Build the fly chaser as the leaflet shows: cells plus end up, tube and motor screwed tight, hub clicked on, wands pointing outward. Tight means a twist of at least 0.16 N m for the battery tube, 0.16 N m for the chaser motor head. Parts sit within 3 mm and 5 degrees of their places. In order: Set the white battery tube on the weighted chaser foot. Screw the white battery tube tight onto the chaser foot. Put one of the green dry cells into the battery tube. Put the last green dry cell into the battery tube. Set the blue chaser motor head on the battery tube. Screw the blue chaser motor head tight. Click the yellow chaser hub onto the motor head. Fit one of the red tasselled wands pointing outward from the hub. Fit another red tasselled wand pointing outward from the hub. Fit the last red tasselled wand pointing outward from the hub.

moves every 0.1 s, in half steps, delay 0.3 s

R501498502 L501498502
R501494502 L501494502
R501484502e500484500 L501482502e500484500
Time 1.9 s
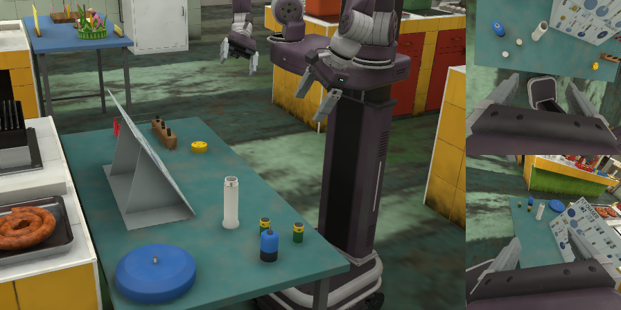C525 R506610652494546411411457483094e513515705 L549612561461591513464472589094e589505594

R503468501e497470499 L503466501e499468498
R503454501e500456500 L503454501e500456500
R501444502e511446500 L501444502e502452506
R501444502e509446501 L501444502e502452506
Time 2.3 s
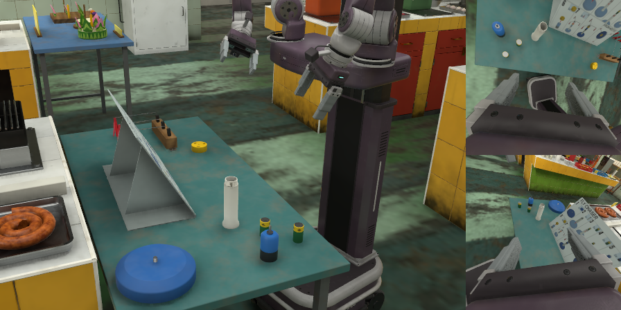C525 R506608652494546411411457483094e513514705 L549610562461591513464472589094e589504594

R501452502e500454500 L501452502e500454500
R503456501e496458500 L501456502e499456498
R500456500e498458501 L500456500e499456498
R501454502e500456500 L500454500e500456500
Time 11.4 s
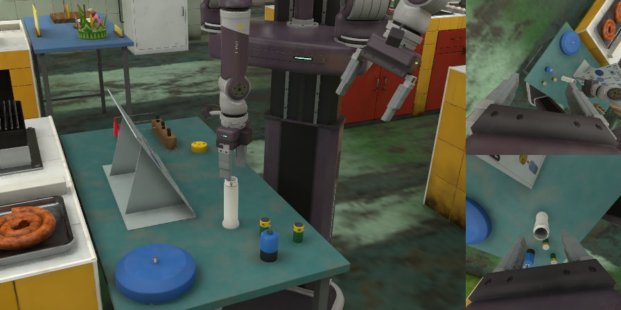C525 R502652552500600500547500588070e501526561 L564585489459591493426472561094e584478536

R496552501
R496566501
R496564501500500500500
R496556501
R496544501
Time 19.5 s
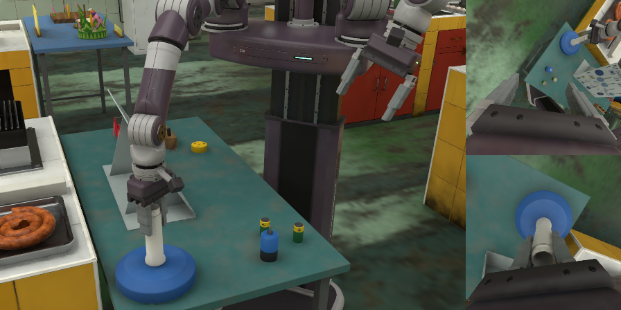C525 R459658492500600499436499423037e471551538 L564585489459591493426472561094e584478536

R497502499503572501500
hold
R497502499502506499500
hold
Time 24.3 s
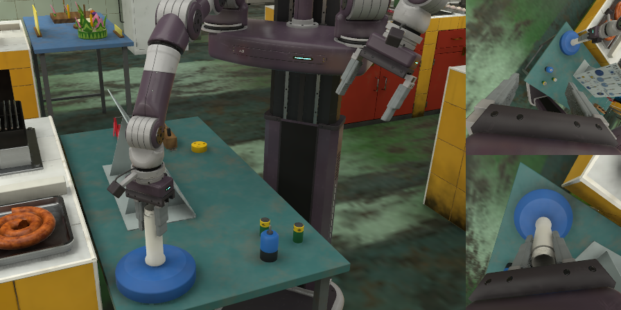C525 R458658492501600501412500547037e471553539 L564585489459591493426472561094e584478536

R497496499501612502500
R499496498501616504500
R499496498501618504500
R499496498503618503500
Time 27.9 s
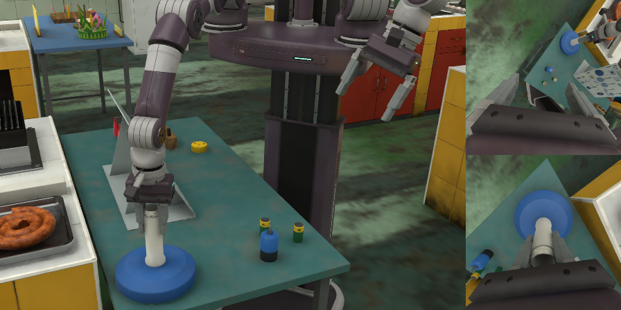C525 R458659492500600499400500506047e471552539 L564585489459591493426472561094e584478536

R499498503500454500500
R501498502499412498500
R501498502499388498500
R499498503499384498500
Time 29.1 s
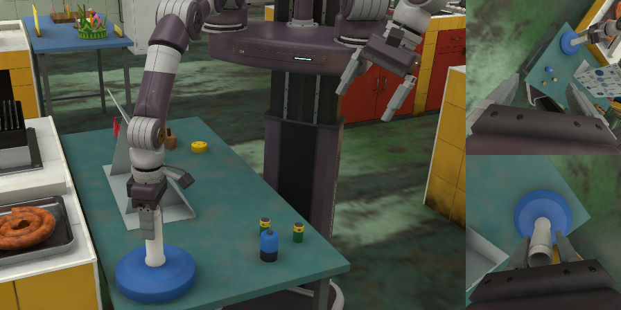C525 R458659491500600500494500400048e471553539 L564585489459591493426472561094e584478536

R501498502499384498500
R501498502499384498500
R499498503499384498500
R499498503497384499500
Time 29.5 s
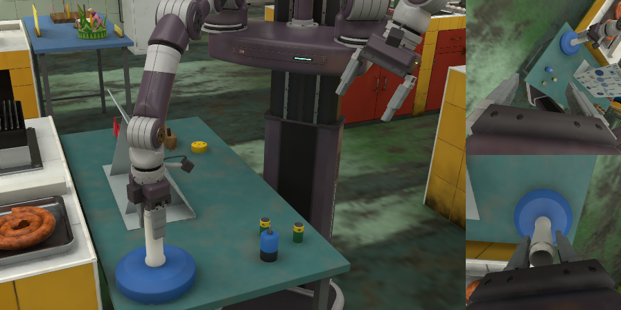C525 R458659492500600500570500428048e471553539 L564585489459591493426472561094e584478536

R499498503497384499500
R501498502499384498500
R501498502500384500500
R501498502500384500500
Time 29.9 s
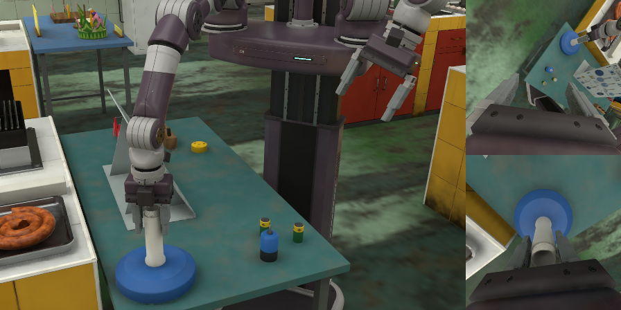C525 R458659492500600500600500504048e471553539 L564585489459591493426472561094e584478536

R500498504499384498500
R499498503499384498500
R499498503497384499500e498496494 Le499500498
R501498502497384499500
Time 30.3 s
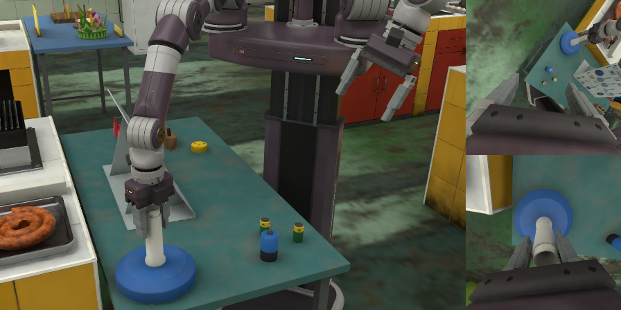C525 R458659492500600500564500577048e471553539 L564585489459591493426472561094e584478536

R501498504499384498500
R499498503499384498500
R499498503499384498500
R499498503497392499500
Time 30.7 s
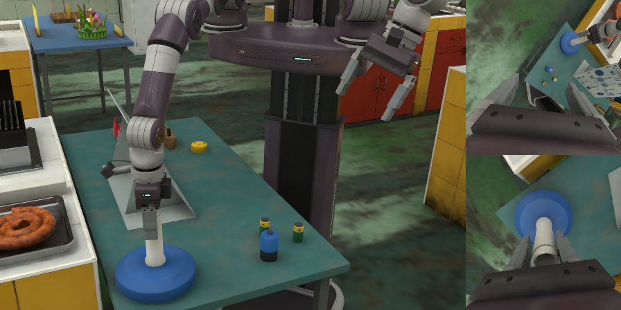C525 R458659492500600500486500599048e471552539 L564585489459591493426472561094e584478536

R501498502497430499500
hold
R501498502500496500500
R499498503500500500478
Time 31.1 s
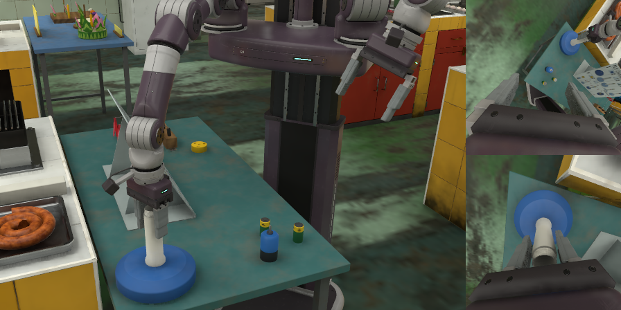C525 R458659492500600501424500565048e471553539 L564585489459591493426472561094e584478536

hold
hold
hold
hold
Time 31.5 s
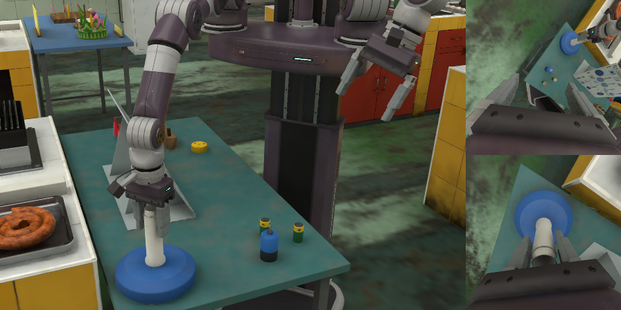C525 R458659492500600500412500547048e471552539 L564585489459591493426472561094e584478536

hold
hold
hold
R501498502500508500500
R501498502501546502500
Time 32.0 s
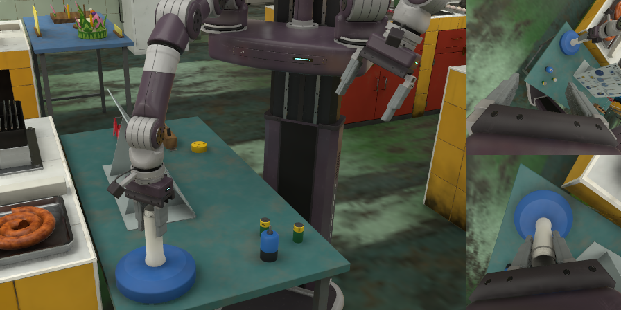C525 R458659492500600500412500547038e471552539 L564585489459591493426472561094e584478536

R501498502501590502500
R501498502501612502500
R501498502503616501500
R502498499503618501500
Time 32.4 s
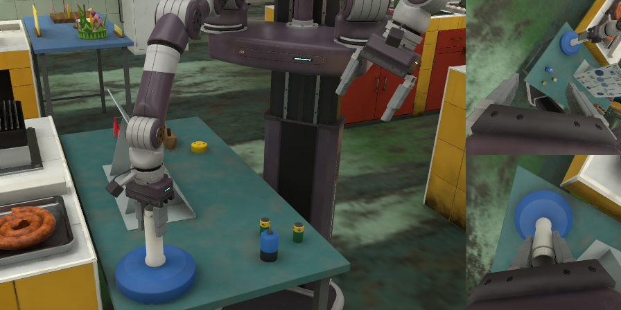C525 R458659492500600500418500558038e471552539 L564585489459591493426472561094e584478536

R502498499503618501500
R502498499503616501500
R501498497504616500500
R503498497504618500500
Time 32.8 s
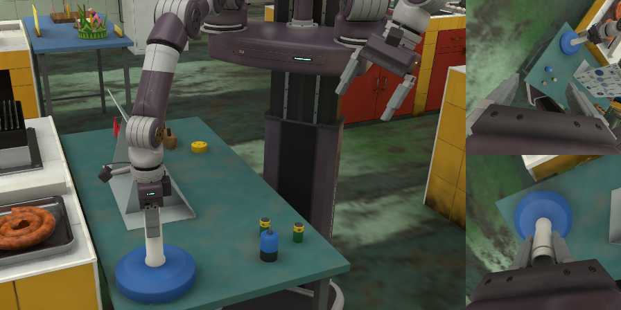C525 R458659492501600499476501597038e471552539 L564584489459591493426472561094e584478536

R502498495504618500500 L499504503500502500462
R502498493502618499500 L492530514494508502500
R500498494502618499500 L487562528489518504500
R499498492502618499500 L483586540482524504500
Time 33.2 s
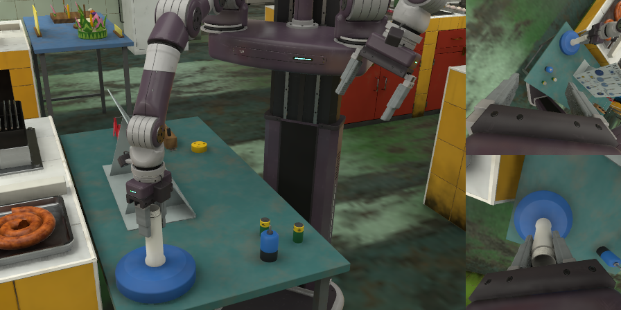C525 R458659493500600499556501583038e471552539 L564584489459591493426472561094e584478536

R499498492500616500500 L481596546481528505500
R497498492500616500500 L477600549481530507500
R497498491498618501500 L477602549480530509500
R495498491501618502500 L478602551481530511500
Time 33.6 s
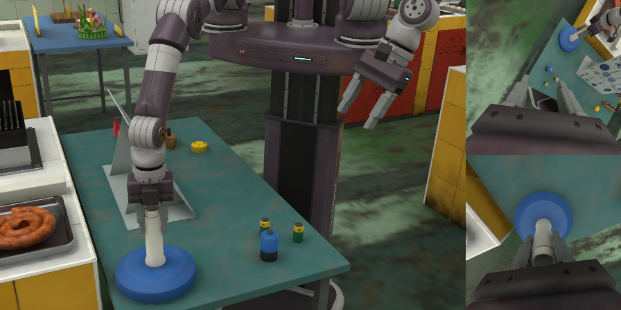C525 R458659493500600501600500504038e471552539 L562596494456590492434475571056e584483531

R495498493501618502500 L477600553481532511500
R493498494501616502500 L476600551483532513500
R493498494501618502500 L476600551483532513500
R492498495501618504500 L474600552484532514500
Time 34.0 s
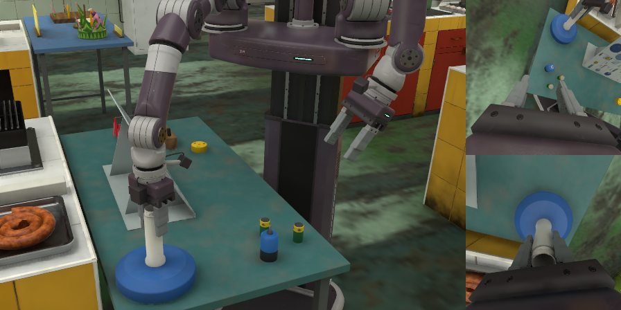C525 R459659493500600500570500428038e471553539 L557617504448585491453481586056e586501524

R492498496503618503500 L475598554485532516500
R493498498503616501500 L475598554487530516500
R493498498503616501500 L475598554487532516500
R494498500503618501500 L475596554487532517500
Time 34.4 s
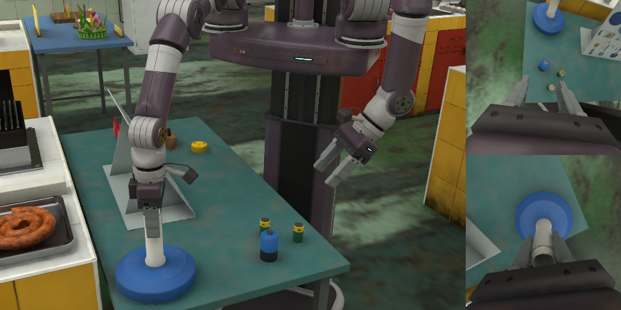C525 R459659492501600500504500400038e471553539 L553636513440580494474487596056e588524520

R494498500503618501500 L479590553489530517500
R494498502503618501500 L484574544492524514500
R494498502503610501500e501506502 L488552532495518508500e498568522
R496498501504570500500 L494528517497510503500
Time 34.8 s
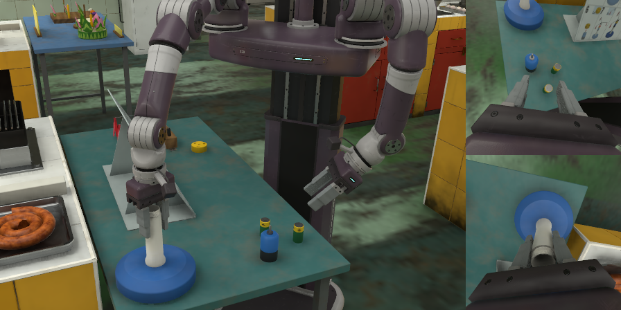C525 R459659492500600499429500430038e471553539 L548657523430571503498494600056e590550518

R497498503504528500500
hold
L501498502
R497498503502500499510
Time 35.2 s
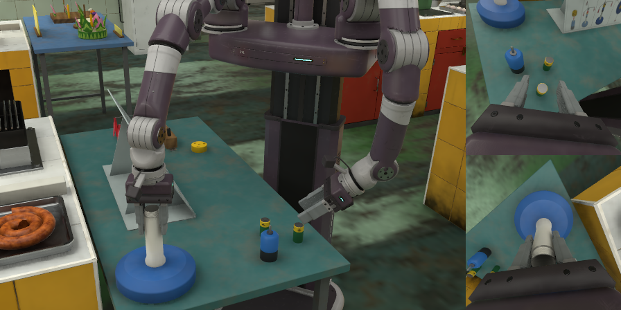C525 R458659492500600499400500504038e471553539 L545671531425565512515499599056e590565521

hold
hold
hold
R501498504500492500500
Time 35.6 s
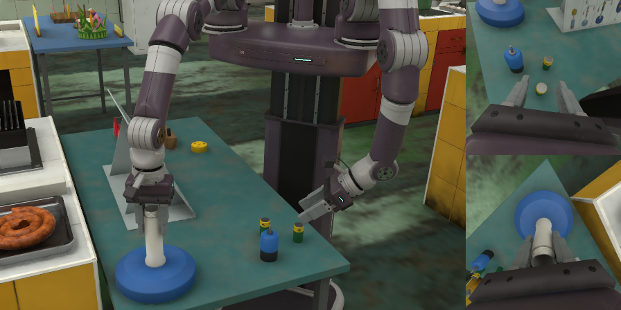C525 R458659492500600499400500507048e471553539 L545671531425565512515499599056e590565521

R501498504500454500500
R501498502500412500500
R501498502499390498500
R499498503499386498500
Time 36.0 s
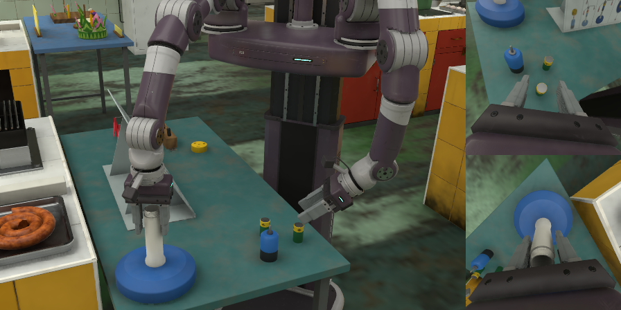C525 R458659492500600500400500505048e471553539 L545671531425565512515499599056e590565521

R499498503499384498500
R499498503499384498500
R501498502499384498500
R501498502497386499500
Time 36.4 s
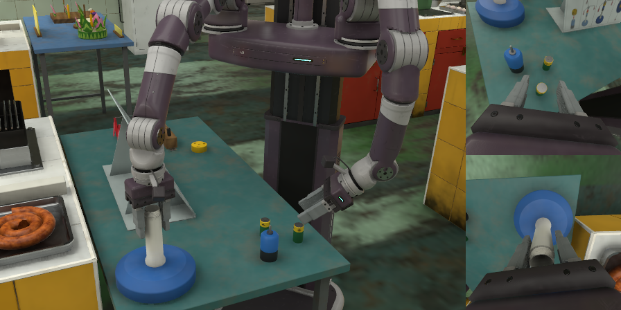C525 R458659492500600501415500447048e471554539 L545671531425565512515499599056e590565521

R501498502497386499500
R499498503499392498500
R499496503499430498500
hold
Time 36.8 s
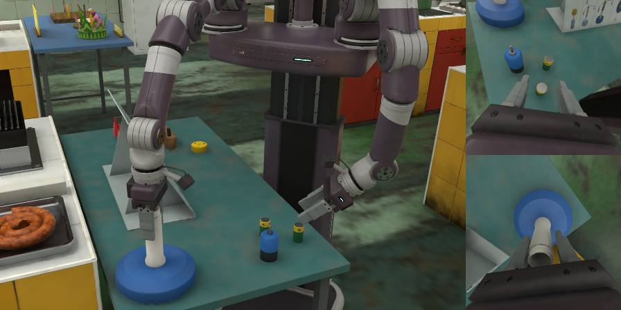C525 R458659492500600500482500402048e472553539 L545671531425565512515499599056e590565521

R499498503500496500500
R499498503500500500479
R501498502
hold
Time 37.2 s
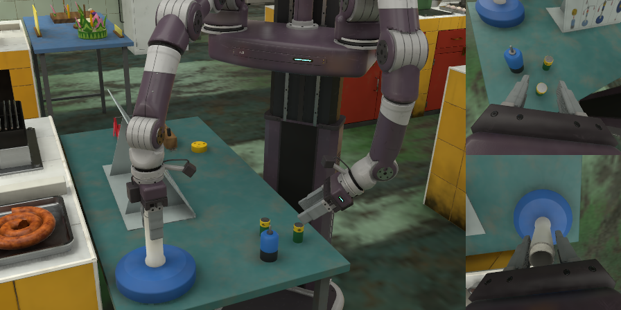C525 R458659492500600500543500410048e471553539 L545671531425565512515499599056e590565521

hold
R500498500500508500500
R500498500501542502500
R500498500501580502500
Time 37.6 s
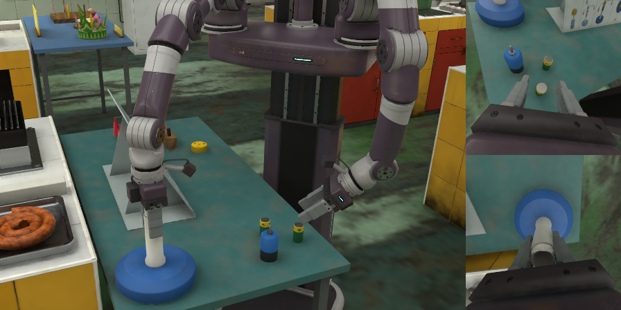C525 R458659492500600500543500410038e471553539 L545671532425565512515499599056e590565521

R499498498501600502500
R501498497501604502500
R501498497503604503500
R501498497503604503500
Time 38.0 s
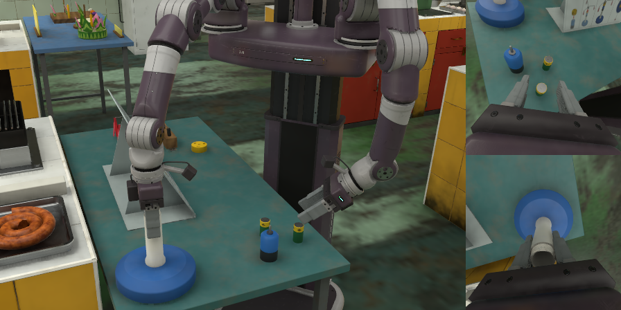C525 R458659492500600500516500401038e471553540 L545671532425565512515499599056e590565521

R500498496503604501500
R500498496503600501500
R500498494503568501500
R499498496503534501500
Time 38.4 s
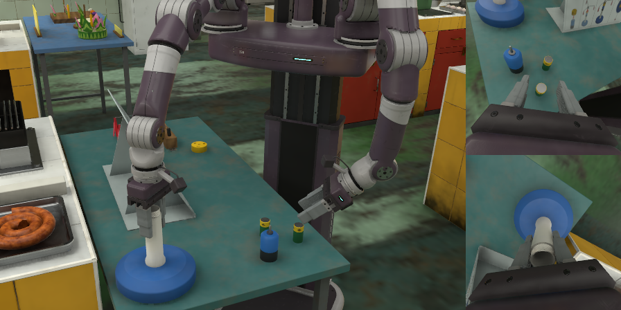C525 R458659492500600499454499411038e471553540 L545671532425565512515499599056e589565521

hold
hold
R494498502501506497533 L491520503
L482540504
